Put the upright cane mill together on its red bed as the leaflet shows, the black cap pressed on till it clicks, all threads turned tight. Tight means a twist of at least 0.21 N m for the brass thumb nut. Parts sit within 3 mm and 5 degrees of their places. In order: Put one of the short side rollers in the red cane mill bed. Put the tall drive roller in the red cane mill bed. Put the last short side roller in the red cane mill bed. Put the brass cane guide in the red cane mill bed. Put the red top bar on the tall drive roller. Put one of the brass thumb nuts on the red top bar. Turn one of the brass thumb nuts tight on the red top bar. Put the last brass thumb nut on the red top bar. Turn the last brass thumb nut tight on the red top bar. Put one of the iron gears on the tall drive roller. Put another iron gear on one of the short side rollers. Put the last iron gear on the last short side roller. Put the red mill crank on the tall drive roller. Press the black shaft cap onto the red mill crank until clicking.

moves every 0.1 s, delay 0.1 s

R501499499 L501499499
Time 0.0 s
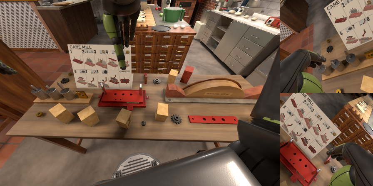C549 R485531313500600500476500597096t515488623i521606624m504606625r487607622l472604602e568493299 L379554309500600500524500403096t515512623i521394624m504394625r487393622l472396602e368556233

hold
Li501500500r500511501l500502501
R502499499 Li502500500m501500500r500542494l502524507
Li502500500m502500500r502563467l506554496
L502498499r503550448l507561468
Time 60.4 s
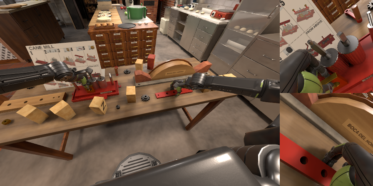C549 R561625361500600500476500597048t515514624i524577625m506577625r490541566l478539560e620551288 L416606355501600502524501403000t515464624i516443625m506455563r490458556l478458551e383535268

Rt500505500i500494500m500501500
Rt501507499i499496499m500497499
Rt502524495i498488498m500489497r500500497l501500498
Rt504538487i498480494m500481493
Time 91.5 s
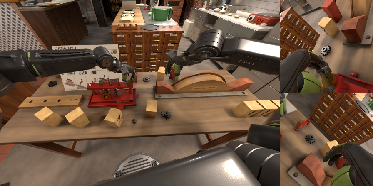C549 R540577346500600500476500597057t515511624i524583626m506582625r490540566l479539559e616536291 L483594352500600500435500424023t516471624i523432625m506434625r490457556l478458551e408533288

L500499498
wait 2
L500500498t499493498i500503499m500504498
Lt501500500i500501500m500501500
Lt500502500i500498500m500498500
Lt500504500i500496500m500496500
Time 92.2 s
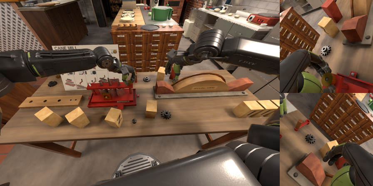C549 R540577346500600500476500597057t515511624i524583626m506582625r490540566l479539559e616536291 L483594352500600500436500424025t517472624i523431625m506433625r490457556l478458551e408533288

Lt499507500i500494500m500495500r500501502l500501501
Lt499507500i501496500m500495500r500503503l501502504
Lt499504500i501499500m500497500r500502506l500501503
Lr500501504l501502505
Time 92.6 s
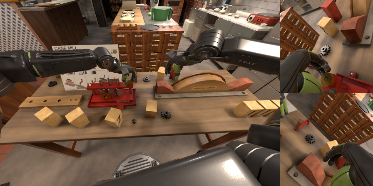C549 R540577346500600500476500597057t515511624i524583626m506582625r490540566l479539559e616536291 L483595352500600500435500424037t516479624i523426625m506427625r490460559l478459553e408533288

L495498502501500499500r500500503l500500503
L488497508504500497500r500500502l500500503
L483497512505500496500r500500502l500500502
L482497513505500496500r500500502e489506495
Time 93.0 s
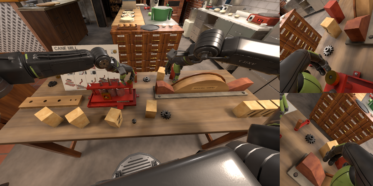C549 R540577346500600500476500597057t515511624i524583626m506582625r490540566l479539559e616536291 L480594355503600504435505424038t515479624i524426625m506426625r490460563l478460557e406534288

L487497510504500497500r500500502
L494498503r500500502l501500501
hold
Ll500501501
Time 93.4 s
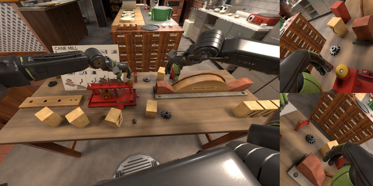C549 R540578346500600500476500597057t515511624i524583626m506582625r490540566l479539559e616536290 L477594358506600508435510424038t515479624i524426625m506426625r490460566l479460559e403536286

hold
L499499499t500496500i500504500m500504500
hold
Lt500496500i500504500m500504500l501500500
Lt500497500i500504500m500504500
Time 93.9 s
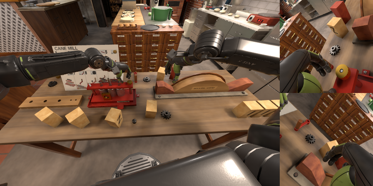C549 R540578346500600500476500597057t515511624i524583626m506582625r490540566l479539559e616536291 L476594358506600508436510424032t515477624i524429625m506429625r490460566l478461560e403536286

Lt500497500i500504500m500504500
Lt500497500i500504500m500504500
Lt500497500i500504500m500504500
Lt500497500i500504500m500504500
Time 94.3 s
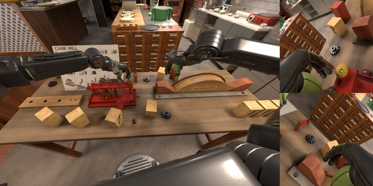C549 R540578346500600500476500597057t515511624i524583626m506582625r490540566l479539559e616536291 L476594358506600508435510424024t515473624i524434625m506434625r490460566l479461560e403536286

Lt499497500i500504500m500504500
Lt499502500i500504500m500504500
Li500504500m500504500
Lt500503500i500504500m500504500
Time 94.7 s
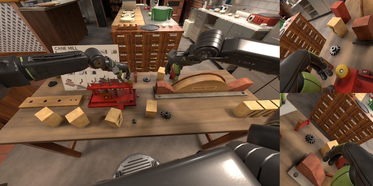C549 R540578346500600500476500597057t515511624i524583626m506582625r490540566l479539559e616536291 L476594358506600508435510424016t515471624i524439625m506439625r490460566l479461560e403536286

Li500505500m500504500
Li500505500m500504500
Li500505500m500504500
Li500505500m500504500
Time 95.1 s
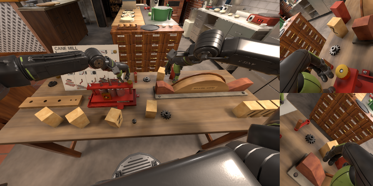C549 R540578346500600500476500597057t515511624i524583626m506582625r490540566l479539559e616536291 L476594358506600508435510424014t515473624i524445625m506444625r490460566l479461560e403536286

Lm500504500
Lt501494499i499502499m500501499
Lt500494500i500501500m500502500
Lt500494500
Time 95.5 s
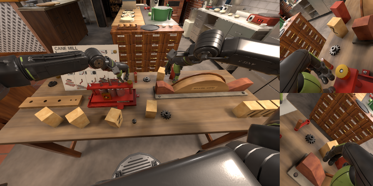C549 R540578346500600500476500597057t515511624i524583626m506582625r490540566l479539559e616536291 L476594358506600508435510424008t515472624i524450625m506448625r490460566l479461560e403536286

Lt500496501
Lt500495501
L501499497t500495500
L505499494t500494500
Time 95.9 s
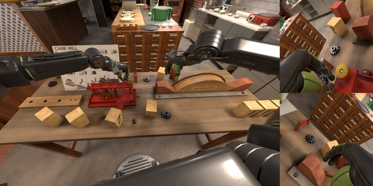C549 R540578346500600500476500597057t515511624i524583626m506582625r490540566l479539559e616536291 L476594358506600508435510424001t515466625i524450626m506450625r490460566l479461560e403536286

L510499495t500494500
L516499499t500495500
L520499499500500499500t500494498i499502499m500502499l500500499
R500499499 L523499495t500496498i500501499r500499498l500500498
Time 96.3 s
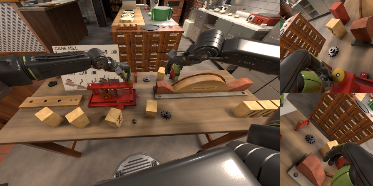C549 R540578346500600500476500597057t515511624i524583626m506582625r490540566l479539559e617536291 L480594358506600508436510424000t515460625i524451625m506450625r490460566l479461560e405535287

L521499490t502494497i499505498m500504498r500500497
L517499486t505489496i499507498m500507497r500500497l500500497
L515499480t507488496i498504498m499509496r500500497l501500497e505491500
L512500476t505491497r500500497
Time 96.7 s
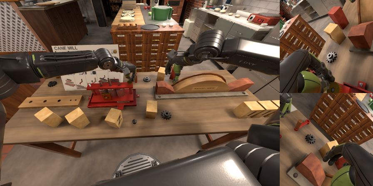C549 R540578346500600500476500597057t515511624i524583626m506582625r490540566l479539559e617536289 L488593356507599508436511424000t511454622i523453624m507446626r490460563l479461557e409534288

L504501477500500500500t504492497i498502498r500500497l501499498
L495500479t504490496i500502499r500500497l500499498
L486500483t505489496l500500498
L480499489i500501499r500499497l500500498
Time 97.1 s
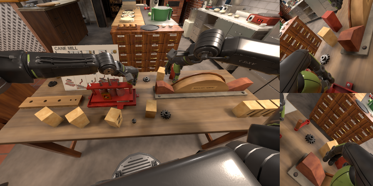C549 R540577346500600500476500597057t515511624i524583626m506582625r490540566l479539559e616536291 L490594348507599508436511424000t512456623i522456624m506448626r490460560l479460554e407531288

L477499497t504498500i501496501m500504498l500499498
L477499507t503500500i501495501m500503498r500498499l500499499
L477500516t503500500m500502499r499499502l500499501
L480501521i502495501r500500503l500500503e499502500
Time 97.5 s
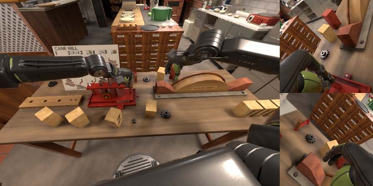C549 R540577347500600500476500597057t515511624i524583626m506582625r490540566l479539559e616536292 L482593346507599508435511425000t512459624i522455624m506451625r490459557l479459552e400532284

L490504521t503497499i502496501r500500503e504504504
L499500520m499502499
L508499515t503498499
L516497511t503498499
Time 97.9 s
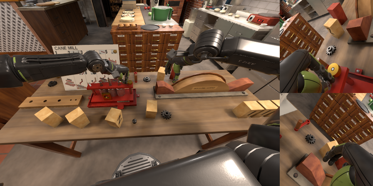C549 R540578346500600500476500597057t515511624i524583626m506582625r490540566l479539559e617536290 L478594354507599507435510424000t512459623i523456623m506448626r490458560l478459555e401534284

L523497505i503493502
L527497497i503492502
L526498489t503498499
L519498483i502498500m500503499
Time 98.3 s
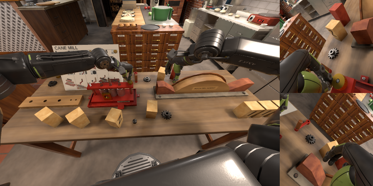C549 R540578346500600500476500597057t515511624i524583626m506582625r490540566l479539559e617536290 L484594358507599508436510424000t512459623i523454624m505449625r490458561l478459555e408534288

L515498479t506496499i500499500m500506497e505491500
L510501477t506493498i499501499m500510495r500500498l501500499
L503502478t504492498r500500497l500499498
L496500479i500500499
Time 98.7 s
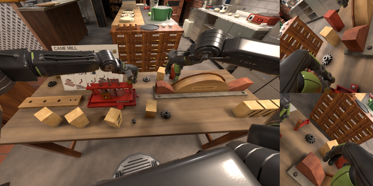C549 R540577346500600500476500597057t515511624i524583626m506582625r490540566l479539559e616536290 L490594352507599508435510424000t512456622i523456624m506447626r490458560l478459555e409531289

L487499483t504491497i500500499r500499498l500499498
L480499489r499499498l500500498
L477499497t504494498i500498500m500507497r499499498l500499498
L477500506t503501500i501495501m500504498l500500499e489501493
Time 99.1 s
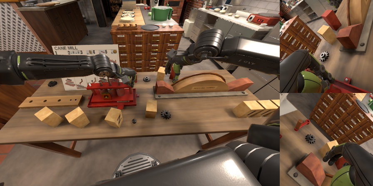C549 R540577346500600500476500597057t515511624i524583626m506582625r490540566l479539559e616536291 L486594345507599508436511424000t512455622i523456623m506447626r490458557l478458552e404530285

L477500515r500500501l501501501
L479501522t503500500i502495501m499501499r500501502l501501502
L488504522m499500500r500501503l501501503
L499502521t503500500
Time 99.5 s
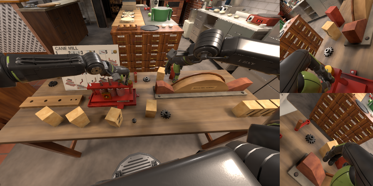C549 R540577347500600500476500597057t515511624i524583626m506582625r490540566l479539559e616536292 L478594350507599508436511424000t512457622i523455624m507448626r490458557l478459552e400531284

L508498516r500500502
L517497510i502494502
L523497504t503500500l500500501
L527497496i503492503e518494509
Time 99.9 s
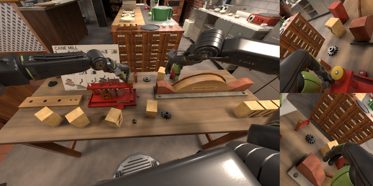C549 R540577346500600500476500597057t515511624i524583626m506582625r490540566l479539559e617536290 L480595357506600508436510424000t512458622i522458623m506448626r490458560l479459554e405534287

L526497489i503493502
L519498484t503501500i502500500m500504499
L514499480t507497499i500501499m500506497
L509501478t505494498i499502498m499510495r500500499l501500499
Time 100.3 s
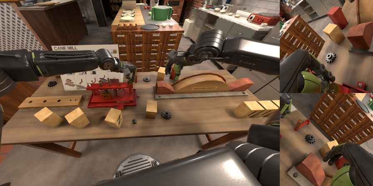C549 R540578346500600500476500597057t515511624i524583626m506582625r490540566l479539559e617536289 L488594356507599508436511424000t510454620i524453625m506446627r490458560l478459555e410532288

L503501478t504493498m499509495r500499497l500499498
L496500479t504491498
L488499483i499500499r500499497l500499498e488494491
L480499489l500500498e484496489
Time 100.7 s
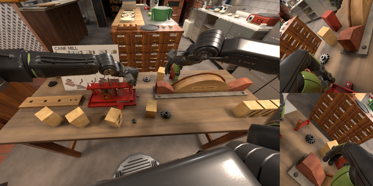C549 R540578346500600500476500597057t515511624i524583626m506582625r490540566l479539559e616536291 L490595348507599508436511424000t512455621i523456624m505448626r490458558l478459553e408529288

L476499497t503499500i500497501m501504498r500499498l500499498e484500490
L476500506t503502501i501496501m501504498r500500499l501500500
L476500515i502496501r500501502l501501502
L479501522t503500500m499501499r500501503
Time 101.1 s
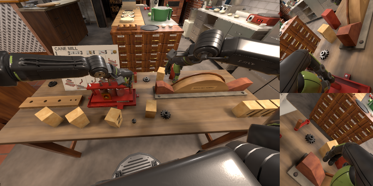C549 R540578347500600500476500597057t515511624i524583626m506582625r490540566l479539559e616536292 L482594345507599508435511425000t513457622i523454624m506449626r490457556l478458551e401529284

L489503523t503500500r500501503l500501502
L499502521m499502499l500501502
L501499516t502501500i501496501
L499497512r500500501
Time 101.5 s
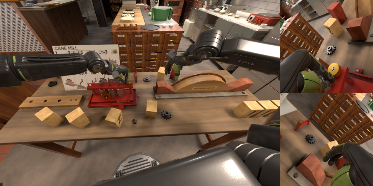C549 R540578346500600500476500597057t515511624i524583626m506582625r490540566l479539559e617536290 L477595354507599507436510424000t513457622i523455624m506448626r490458559l478460554e402532284

L497497508
L497499503t502501500i502496501
Ll501500500
hold
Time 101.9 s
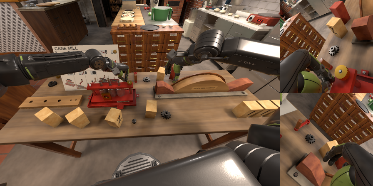C549 R540578346500600500476500597057t515511624i524583626m506582625r490540566l479539559e616536291 L477595358507599507435510424000t513457622i523454624m505448626r490458560l478460555e403534286

L499499499
L501498497
L504498495
L510499495m500503499e508493503
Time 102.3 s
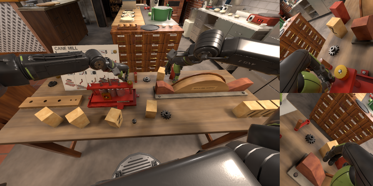C549 R540578346500600500476500597057t515511624i524583626m506582625r490540566l479539559e616536291 L477595358507599508435510424000t513457622i524454624m505448626r490458560l479460555e403534286

L516500499e513494506
L521499498
L525499493t502500500i503493502
L524499488i503495502m501504499
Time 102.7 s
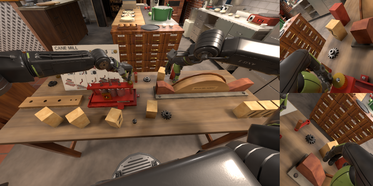C549 R540578346500600500476500597057t515511624i524583626m506582625r490540566l479539559e617536290 L483595358507599508436511424000t512458622i524454624m505449626r490458560l479460555e408532287

L517499484t503498500i501501500m500505498
L513500480t506495499i499501499m500507496
L509502479t504493498i498503498m499509494r500499498l500499498
L504502479t503493498r500499497
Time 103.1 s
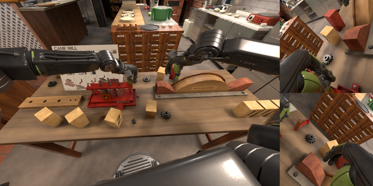C549 R540577346500600500476500597057t515511624i524583626m506582625r490540566l479539559e616536290 L490594353507599508436510424000t513455621i525453624m506448626r490458560l479460555e410530289

L496500480t503492498l500499498
L487499483i498503499m500508496r500499498l500499498e487493490
L479499489e484496489
L477499497t502501501i499500500m500505498r499499498l500499498e484500490
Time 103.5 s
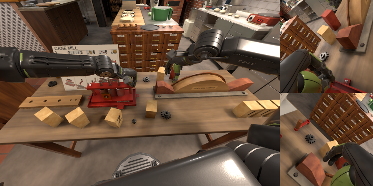C549 R540578346500600500476500597057t515511624i524583626m506582625r490540566l479539559e616536291 L487595345507599508436511424000t513453621i524452624m506448626r490457557l478458552e407527286

L477500506t502503501i500499500m500504498r499500500l501500500
L476500515t502503501r500501502l501501502
L478501522r500502503
L488504522m499500500r500501503l500501503
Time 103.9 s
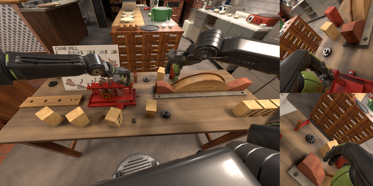C549 R540577347500600500476500597057t515511624i524583626m506582625r490540566l479539559e616536292 L479594349507599508436511424000t514457622i524450625m506449626r490458558l479459552e401528284

L498501521
L508499517i501498501m500502499r500500501
L519499512
L524499510t502500500
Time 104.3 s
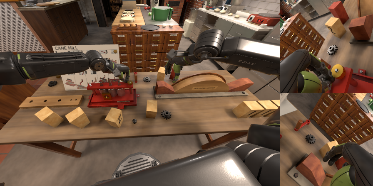C549 R540578346500600500476500597057t515511624i524583626m506582625r490540566l479539559e617536291 L478595357507599508436510424000t513458623i523454624m506449626r490458560l478459554e404532285

L525499509t502500499i501497501e522499512
L518498506i500501500m500504498e518498509
Li500499500m500502499e508500504
Li499500500
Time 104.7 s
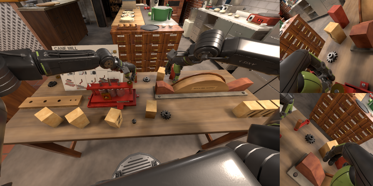C549 R540578346500600500476500597057t515511624i524583626m506582625r490540566l479539559e616536290 L486595360507600507435510424000t514458622i524451625m506450626r490458560l478459554e411532290

Lt501499500i500499500
L499499499i500501500
Li500501500m500502499
hold
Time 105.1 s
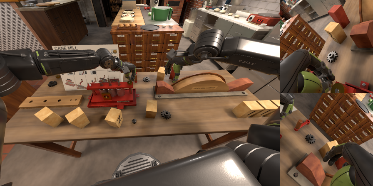C549 R540577346500600500476500597057t515511624i524583626m506582625r490540566l479539559e616536291 L486595361507599508436510424000t514458622i524450625m506449626r490458560l478459554e412532290

L500498499
L500498499
Lt500498500i499501499
hold
hold
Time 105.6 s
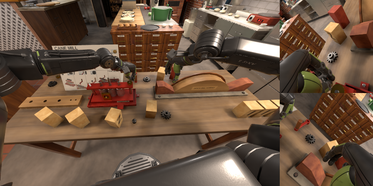C549 R540578346500600500476500597057t515511624i524583626m506582625r490540566l479539559e616536291 L486595361507599508436510424000t514458622i524451625m506449626r490458560l478459554e412532290

R510499504500504500500 L499491499t500501500i500499500m500500499r500501501l501501501
R522499510500508500500 L499483498500499500500t500511502i501490502m500490501r500501503l500500502
R533499515500512500500 L499484495499496501500t500522502i502480501m500477501r500502504l500500502
R538498517500514500500 L498490491498493502500t500523501i502477500m500480499l500500502
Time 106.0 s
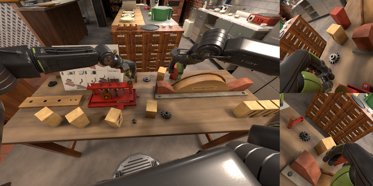C549 R546578349500600500484500599057t515511624i524583626m506582625r490540566l479539559e618537289 L486591360507599508437510423005t514464624i524445626m506444626r490459562l478460556e412531290

R535499516500513500500e506505491 L497495488497490502500i499483499m500485499r500500502l500500502
R526499512500510500500e504500493 L496497486496487502500r500500502
R514498506501506499500e502501497 L495499485495486503500t501502500l500500501
R504498501501502499500e500501500 L495499486495485503500r500500501
